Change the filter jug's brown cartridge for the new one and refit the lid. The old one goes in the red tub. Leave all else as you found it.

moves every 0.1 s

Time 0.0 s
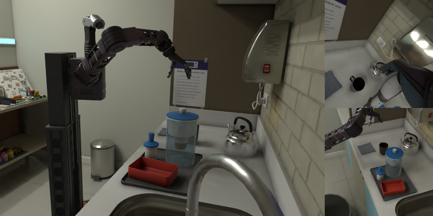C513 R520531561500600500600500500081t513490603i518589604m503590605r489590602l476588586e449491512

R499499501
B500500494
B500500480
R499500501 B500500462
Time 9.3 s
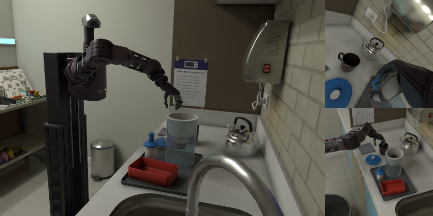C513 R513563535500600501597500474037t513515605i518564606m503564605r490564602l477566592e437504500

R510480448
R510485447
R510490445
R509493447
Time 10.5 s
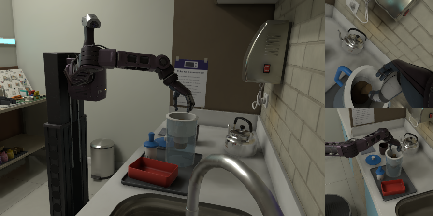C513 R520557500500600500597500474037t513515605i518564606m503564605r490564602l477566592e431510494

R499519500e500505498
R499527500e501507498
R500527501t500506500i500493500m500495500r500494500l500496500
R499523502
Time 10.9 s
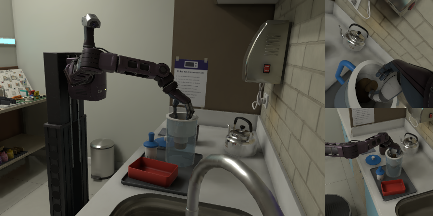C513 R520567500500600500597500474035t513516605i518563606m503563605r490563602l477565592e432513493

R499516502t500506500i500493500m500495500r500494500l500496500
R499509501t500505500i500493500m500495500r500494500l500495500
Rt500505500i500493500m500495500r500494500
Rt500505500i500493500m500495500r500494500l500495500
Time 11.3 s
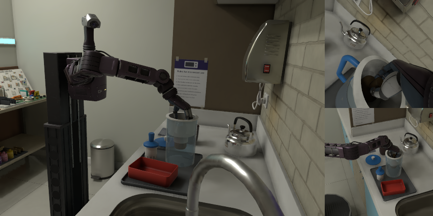C513 R520572500500600500597500474020t513522605i518554606m503556605r490555603l477559592e433515493

Rt499500500i499498499m500495500r500494500l500495500
Rt500502500i499497499m500499500r500493500l500494500
Rt500507498i499493498l500492500
Rt501513497i500491498m501499499
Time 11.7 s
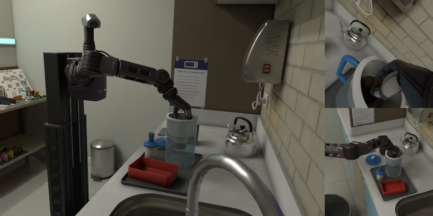C513 R521572500500600500597500474019t513522605i518553606m503554606r489547603l477552592e433515493

R499498501t500510497i500493498l500496500
R499497501i500493498
R500496501m500498499
R500495502i499492498
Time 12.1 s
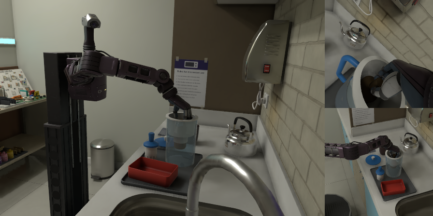C513 R520571499500600500596500474018t512523605i518553606m504554606r490546603l477548592e432515493

R499494502t501510498m500497499
R499494502t502511498
R499494502t502512497i499491497
R499494502
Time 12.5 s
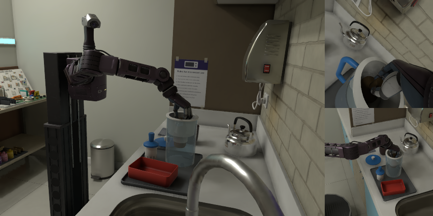C513 R521570500500600500596500474017t512523605i518553606m503554606r490546603l477548592e432514493

R499494502
R499495501t502512497
R499495501
R499495501
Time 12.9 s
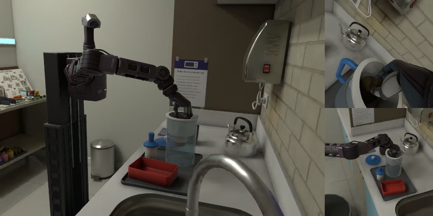C513 R520568500500600500597500474017t513524605i518553606m503554606r490546603l477548592e432513493

R499495502
R499495502
R499495502
R500495501
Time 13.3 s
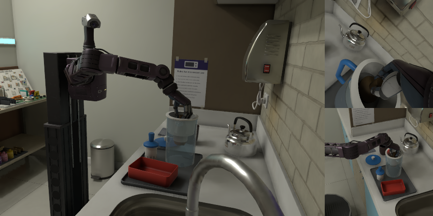C513 R520567500500600500597500474017t513524605i518553606m503554606r490546603l477548592e432513493

R500495501
R499495502
R499494502
R499494501
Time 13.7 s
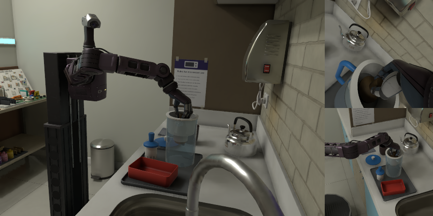C513 R521565500500600500597500474017t513524605i518553606m503554606r490546603l477548592e432512493

R499495501
R499496501
R499495502
R499495502
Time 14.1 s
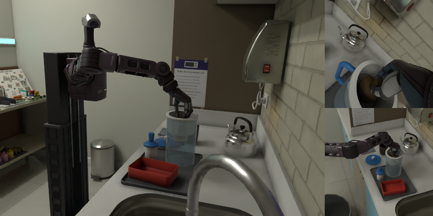C513 R521564499500600500596500474017t513524605i518553606m503554606r490546603l477548592e432512493

R499495502
R499495501
R499495501
R499495502
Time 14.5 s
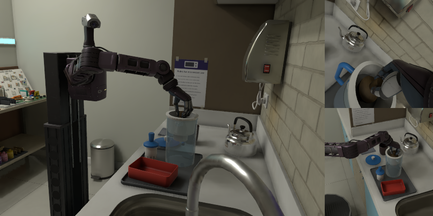C513 R521563499500600500597500474017t513524605i518553606m503554606r490546603l477548592e432512493

R499494502
R499494502
R499495501
R499495501t503512497
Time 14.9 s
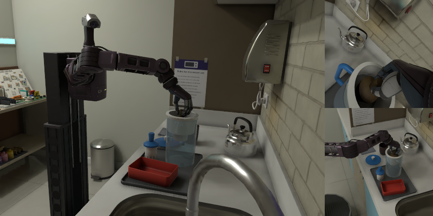C513 R520561500500600500597500474017t513524605i518553606m503554606r490546603l477548592e431511493

R499495502
R499495502
R499495502
R499495502
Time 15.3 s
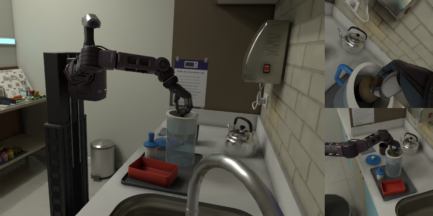C513 R520560500500600500596500474017t514523605i518553606m503554605r490546603l477548592e431510494

R499495502
R499495501
R499495501
R499495501
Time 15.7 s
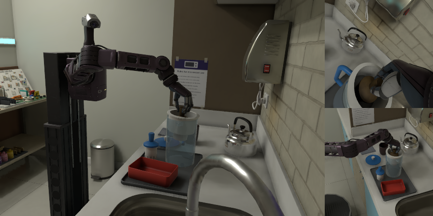C513 R520558500500600500597500474017t514523605i518553606m503554605r490546603l477548592e431510494

R499495502
R499495502
R499495502
R500495501
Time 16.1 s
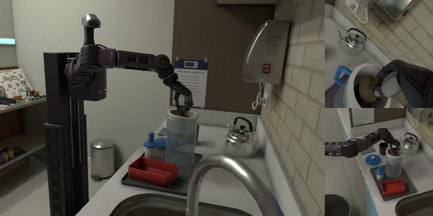C513 R520557500500600500597500474017t514523605i518553606m503554605r490546603l477548592e431510494

R500495501
R499495502
R499494502t501512497i500492498
R499494502
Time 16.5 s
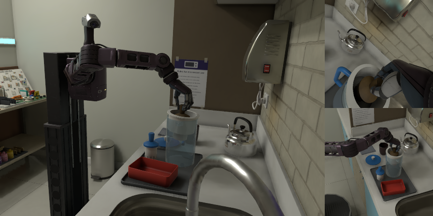C513 R520556500500600500597500474017t514524605i518553606m503554605r490546603l477548592e431509494

hold
hold
R499498501t500511497m500496498
hold
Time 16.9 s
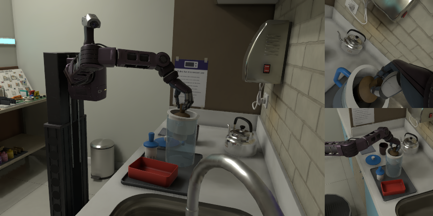C513 R521555500500600500597500474017t514524605i519553607m503554606r490546603l477548592e431509494

hold
hold
hold
hold
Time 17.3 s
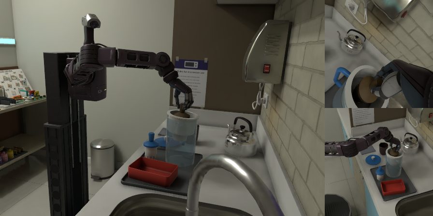C513 R520555500500600500596500474017t513524605i519553606m503554605r490546603l477548592e431509494

hold
hold
hold
hold
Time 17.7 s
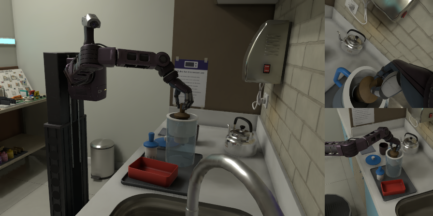C513 R520555500500600500597500474017t513524605i519553606m503554605r490546603l477548592e431509494

hold
hold
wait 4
R499488502
R499475501
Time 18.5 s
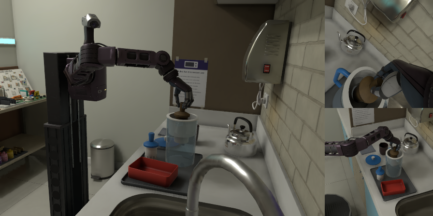C513 R521552499500600500596500474017t513524605i519553606m503554605r490546603l477548592e431508494

R497459500
R494451496e495481506
R487452488
R479460479
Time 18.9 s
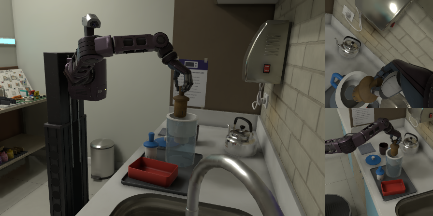C513 R517534496500600500597500474017t513524605i519553606m503554605r490546603l477548592e429502496

R471476470
R466493464
R465510462
R466522462
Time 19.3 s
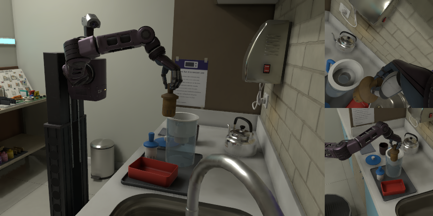C513 R505533481500600500596500474017t513524605i519553606m503554605r490546603l477548592e418504490

R469532467
R472538471
R476545476
R481549480e479522492
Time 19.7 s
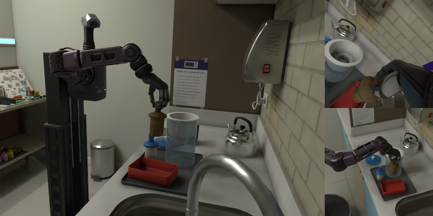C513 R494550468500600500597500474017t513524605i519553606m503554605r490546603l477548592e407515484

R486552486e485520494
R491553491e490518496
R495545496
R498534499
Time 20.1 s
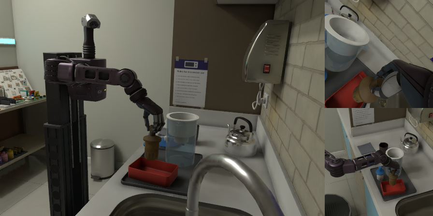C513 R491570464500600500597500474017t513524605i519553606m503554605r490546603l477548592e403522482

R499518501
R500506502t502511497i499491497m500497499
hold
hold
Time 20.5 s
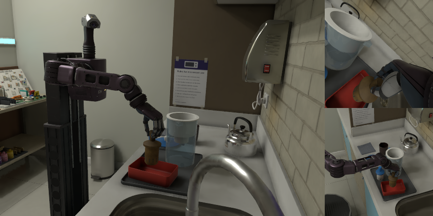C513 R491573465500600500597500474017t514524605i518553606m503554605r490546603l477548592e403523482

hold
R499509501
R499520501
R499527501
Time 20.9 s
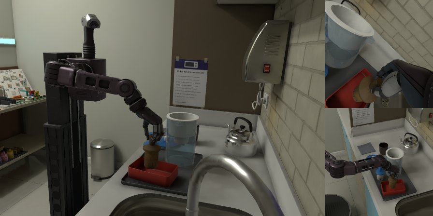C513 R491578464500600500597500474017t514524605i518553606m503554605r490546603l477548592e403524482

R500527502
R500522502
R500515502t501509498i499494498m500498499
R500507501t500503500i500498500m500499500
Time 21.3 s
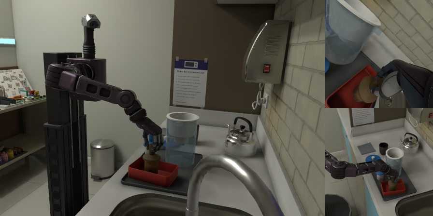C513 R491587465500600500597500474017t514524605i518553606m503554605r490546603l477548592e404527482

Rt500499500i500501500m500501500r500501500l500501500
Rt500497500i500503500m500503500r500504500l500504500
Rt500495500i500505500m500506500r500506500l500506500
Rt500489499i500513499m500511500r500518500l499514500
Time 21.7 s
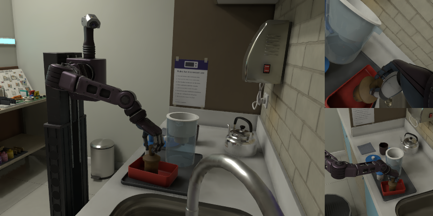C513 R491587464500600500597500474026t513519605i518557606m503558605r490551603l476553592e405527482

Rt500493499i500510499m500508500l500515500
Ri499506499
Rt499500500
hold
Ri500499500
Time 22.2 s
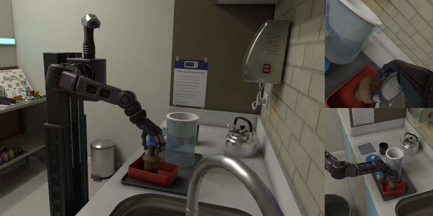C513 R491587464500600500597500474039t512514604i518565605m503565605r490565603l476566592e405527482

hold
hold
R499488502
R499475502
R500461505
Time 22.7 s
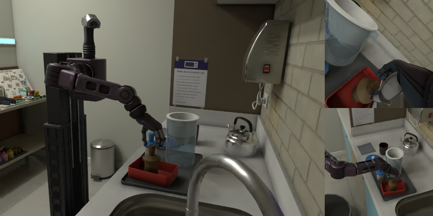C513 R491581465500600500596500474038t512514605i518564605m503565605r490565603l476566592e404526482

R500454511
R499453522
R498457533
R498469544500499500500
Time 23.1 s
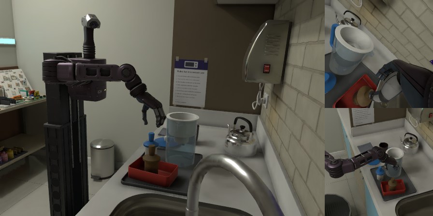C513 R491563474500600500596500474038t512514605i518564605m503565605r490565603l476566592e401522482

R499481551
R499497554
R499510552
R499526544
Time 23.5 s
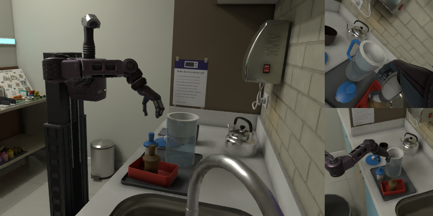C513 R490563495500600500597500474038t512514605i518564605m503565605r490565603l476566592e401521482

R499535533
R499535521
R499528511
R499517504
